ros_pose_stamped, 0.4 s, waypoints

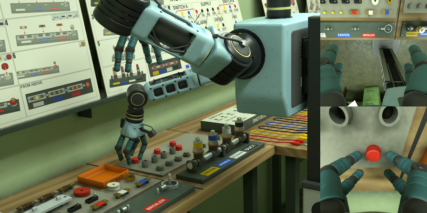R 609 -20 21, 21 0 -98, -1 100 0, 38, tips 19 -27 131, 19 28 131, -19 27 131, -19 -27 131. L 359 203 388, 0 0 -100, 0 -100 0, 112, tips 19 66 131, 19 -66 131, -19 -66 131, -19 66 131. Base. Camera -544 1279 597, 60 -77 -23, -79 -60 -5
right_pose: {position: {x: 0.6090, y: -0.0197, z: 0.0206}, orientation: {x: -0.005, y: 0.994, z: -0.001, w: 0.105}}
right_gripper: {position: 0.0381}
right_thumb: {thumb_x: 0.0187, thumb_y: -0.0267, thumb_z: 0.1311}
right_index: {index_x: 0.0186, index_y: 0.0275, index_z: 0.1310}
right_middle: {middle_x: -0.0186, middle_y: 0.0270, middle_z: 0.1313}
right_ring: {ring_x: -0.0186, ring_y: -0.0269, ring_z: 0.1312}
left_pose: {position: {x: 0.3589, y: 0.2033, z: 0.3882}, orientation: {x: 1.000, y: 0.001, z: -0.001, w: 0.001}}
left_gripper: {position: 0.1117}
left_thumb: {thumb_x: 0.0186, thumb_y: 0.0661, thumb_z: 0.1310}
left_index: {index_x: 0.0186, index_y: -0.0661, index_z: 0.1310}
left_middle: {middle_x: -0.0186, middle_y: -0.0661, middle_z: 0.1310}
left_ring: {ring_x: -0.0186, ring_y: 0.0661, ring_z: 0.1310}
base: {forward: 0.0000, left: 0.0000, turn_left: 0.000}

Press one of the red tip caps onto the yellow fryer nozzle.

right_pose: {position: {x: 0.6090, y: -0.0197, z: 0.0207}, orientation: {x: -0.005, y: 0.994, z: 0.000, w: 0.105}}
right_gripper: {position: 0.0224}
right_thumb: {thumb_x: 0.0187, thumb_y: -0.0180, thumb_z: 0.1311}
right_index: {index_x: 0.0186, index_y: 0.0177, index_z: 0.1301}
right_middle: {middle_x: -0.0186, middle_y: 0.0167, middle_z: 0.1304}
right_ring: {ring_x: -0.0186, ring_y: -0.0171, ring_z: 0.1304}
left_pose: {position: {x: 0.3588, y: 0.2033, z: 0.3882}, orientation: {x: 1.000, y: 0.001, z: 0.000, w: 0.000}}
